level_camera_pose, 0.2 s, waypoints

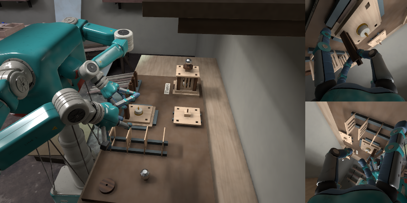R -97 444 494, 48 70 52, -74 0 68, 28, tips 0 -21 123, 94 0 110, 0 20 123, -94 0 110. L -128 545 723, 66 75 -11, 15 1 99, 13, tips 0 11 123, 76 0 122, 0 -15 123, -84 0 118. Camera 671, -1 59 81, 100 1 0
R476611374548570552426500568028t500500500i500500500m500500500r500500500 L468636431566575489515501599013t500500500i500500500m500500500r500500500

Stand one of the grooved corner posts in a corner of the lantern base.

Rt500499500i502500498r498500498 L468636431566575489515501599000t500489494m500516492
